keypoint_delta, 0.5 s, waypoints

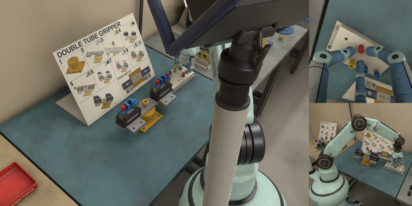R 205 815 1098, 0 100 -1, -62 0 -78, 23, tips 0 -20 146, 17 10 147, -17 10 147. Base. Camera 889, 6 69 72, 100 -8 0

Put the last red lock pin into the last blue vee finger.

R500528501502500504497500497t500500500i500500499m500500500 B500499500
